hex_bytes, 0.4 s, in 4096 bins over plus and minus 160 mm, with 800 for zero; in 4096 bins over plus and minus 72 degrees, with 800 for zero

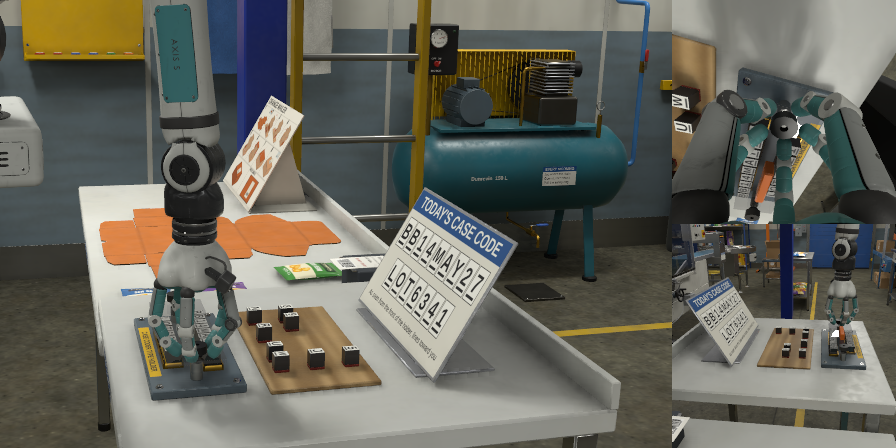R -180 506 1304, 0 100 0, -92 0 39, 36, tips 0 -26 147, 25 -8 147, 15 21 147, -16 22 147, -25 -8 146. Base. Camera 563, 1 25 97, 100 -2 0

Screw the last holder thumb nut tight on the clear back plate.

8067FF7FB7FF802896DC58008487FD7B980F7F27DA7CB7F182D7BE7F08488167F4800800800
